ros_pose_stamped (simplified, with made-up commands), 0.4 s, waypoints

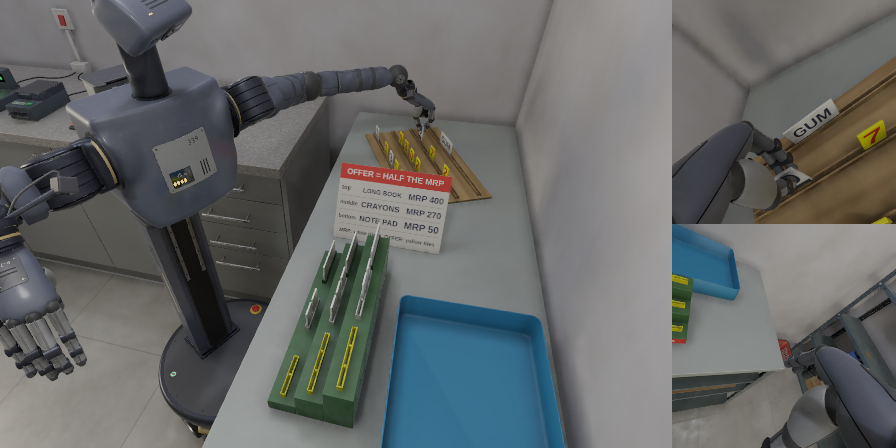R 369 -359 1155, 0 0 -100, 98 -17 0, 96, tips 15 -12 123, 21 106 124, 4 106 125, -13 107 122, -28 104 102. L 205 869 932, 1 1 -100, -61 -79 -2, 0, tips 15 -40 124, 24 -54 125, 7 -55 125, -10 -40 62, -21 -39 56. Base. Camera 884 -344 1641, -51 55 -66, 74 67 -1
right_pose: {position: {x: 0.3695, y: -0.3590, z: 1.1548}, orientation: {x: 0.766, y: 0.642, z: 0.000, w: 0.001}}
right_gripper: {position: 0.0960}
right_thumb: {thumb_x: 0.0150, thumb_y: -0.0120, thumb_z: 0.1231}
right_index: {index_x: 0.0211, index_y: 0.1056, index_z: 0.1242}
right_middle: {middle_x: 0.0040, middle_y: 0.1063, middle_z: 0.1253}
right_ring: {ring_x: -0.0125, ring_y: 0.1067, ring_z: 0.1216}
right_little: {little_x: -0.0281, little_y: 0.1044, little_z: 0.1022}
left_pose: {position: {x: 0.2050, y: 0.8687, z: 0.9318}, orientation: {x: -0.947, y: 0.323, z: -0.005, w: 0.008}}
left_gripper: {position: 0.0000}
left_thumb: {thumb_x: 0.0149, thumb_y: -0.0399, thumb_z: 0.1237}
left_index: {index_x: 0.0243, index_y: -0.0538, index_z: 0.1249}
left_middle: {middle_x: 0.0067, middle_y: -0.0547, middle_z: 0.1246}
left_ring: {ring_x: -0.0097, ring_y: -0.0400, ring_z: 0.0619}
left_little: {little_x: -0.0206, little_y: -0.0391, little_z: 0.0555}
base: {forward: 0.0000, left: 0.0000, turn_left: 0.000}

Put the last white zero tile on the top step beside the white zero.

right_pose: {position: {x: 0.3691, y: -0.3593, z: 1.1549}, orientation: {x: 0.764, y: 0.645, z: 0.001, w: 0.000}}
right_thumb: {thumb_x: 0.0149, thumb_y: -0.0120, thumb_z: 0.1231}
left_pose: {position: {x: 0.2384, y: 0.7951, z: 0.9851}, orientation: {x: -0.946, y: 0.324, z: -0.001, w: 0.004}}
left_gripper: {position: 0.0006}
left_thumb: {thumb_x: 0.0166, thumb_y: -0.0533, thumb_z: 0.1184}
left_index: {index_x: 0.0226, index_y: -0.0471, index_z: 0.1223}
left_middle: {middle_x: 0.0061, middle_y: -0.0489, middle_z: 0.1220}
left_ring: {ring_x: -0.0096, ring_y: -0.0400, ring_z: 0.0579}
left_little: {little_x: -0.0206, little_y: -0.0396, little_z: 0.0527}
